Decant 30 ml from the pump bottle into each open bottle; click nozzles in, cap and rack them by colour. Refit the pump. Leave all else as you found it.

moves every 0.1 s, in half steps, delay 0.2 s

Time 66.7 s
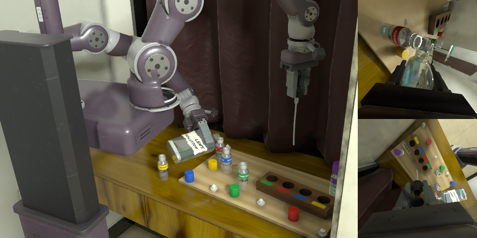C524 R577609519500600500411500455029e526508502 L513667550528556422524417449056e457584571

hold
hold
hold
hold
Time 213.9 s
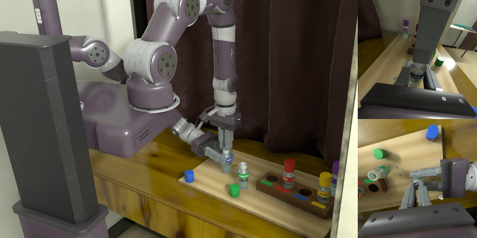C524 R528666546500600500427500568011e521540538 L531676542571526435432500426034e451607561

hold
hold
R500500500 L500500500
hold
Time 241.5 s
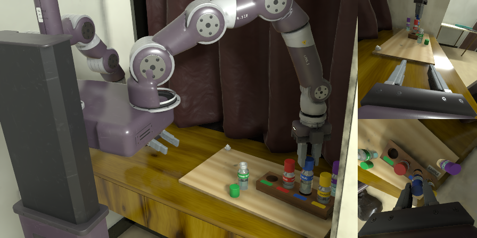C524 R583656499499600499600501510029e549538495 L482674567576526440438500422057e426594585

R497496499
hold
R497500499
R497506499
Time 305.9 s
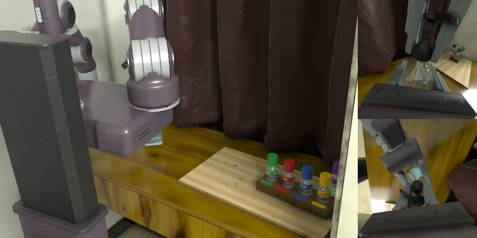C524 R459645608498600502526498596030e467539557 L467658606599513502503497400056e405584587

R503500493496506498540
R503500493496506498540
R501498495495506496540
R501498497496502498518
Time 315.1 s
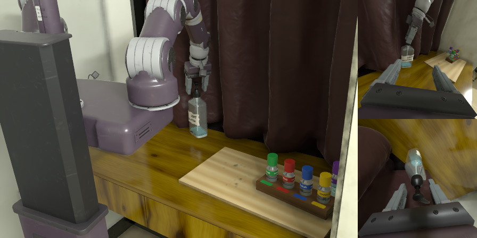C524 R506640627491596527406500466057e497543557 L445640606599514506506500400082e388566583

R501418443
R492440428
R484466419
R483482429
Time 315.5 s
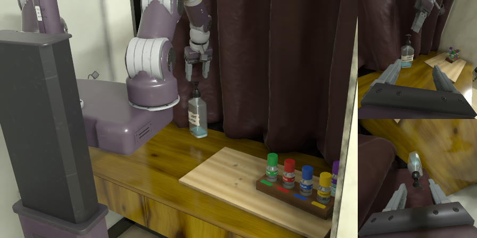C524 R507625618491596528406501466057e497530550 L445640605599514506506500400082e388567583

R488490449
R495496473
L502498499
hold
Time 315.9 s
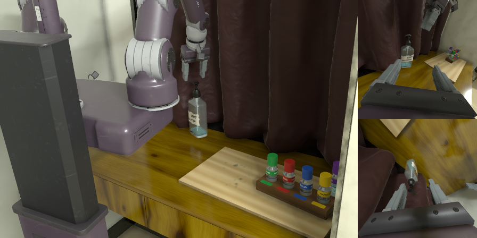C524 R504622606491596527406500466057e495519542 L445640605599514506506500400082e388567583

R501498497
hold
hold
hold
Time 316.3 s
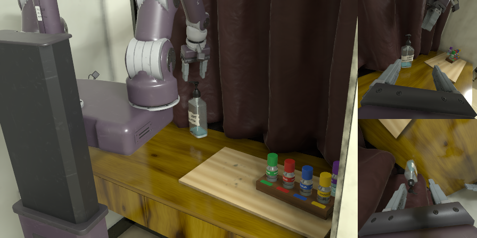C524 R504622605491596527406500466057e495519541 L445640606599514506506500400082e388566583

hold
hold
hold
hold
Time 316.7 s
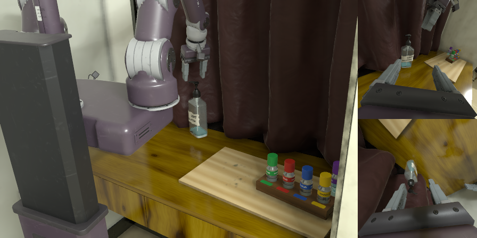C524 R504622605490596527406500466057e495519541 L445640606599514506506500400082e388566583

hold
hold
hold
hold
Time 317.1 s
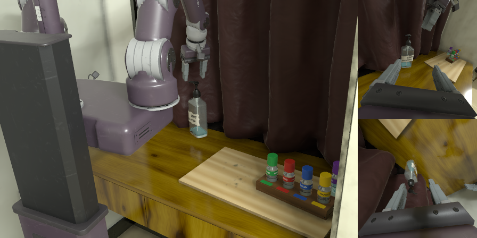C524 R504622605490596527406500466057e495519541 L445640606599514506506500400082e388566583

hold
hold
hold
hold
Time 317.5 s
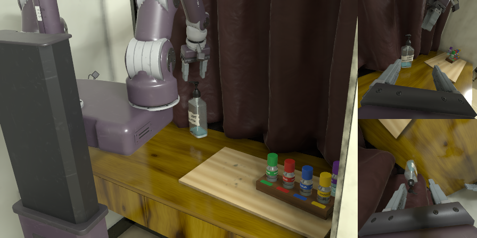C524 R504622605490596527406500466057e495519541 L445640606599514506506500400082e388566583

done
